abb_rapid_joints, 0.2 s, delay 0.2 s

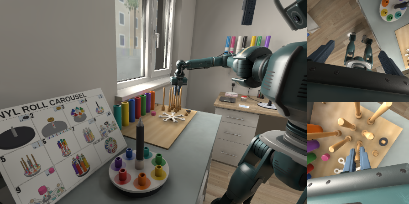R joints 83 121 -91 100 -99 79 -102, 171 -674 157, -3 -20 -98, -99 14 0, 11. L joints 153 21 -121 80 -34 100 -132, 401 115 503, 0 0 -100, 0 -100 0, 110. Torso joints 429. Base. Camera 699 343 426, -31 -91 -29, -95 32 4
T_ROB_R: MoveAbsJ [82.7,121.0,-91.3,99.6,-99.0,79.5,-101.9], vmax, fine, tool0;
T_ROB_R: g_MoveTo 10.9;
T_ROB_L: MoveAbsJ [152.8,20.7,-121.3,80.1,-34.2,100.0,-132.4], vmax, fine, tool0;
T_ROB_L: g_MoveTo 110.0;
Set_torso [428.8];
Set_base [0.0,0.0,0.0];

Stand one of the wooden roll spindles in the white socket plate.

T_ROB_R: MoveAbsJ [82.1,121.5,-87.8,99.9,-98.1,82.3,-102.5], vmax, fine, tool0;
T_ROB_R: g_MoveTo 0.2;
Set_base [-0.1,0.1,0.0];
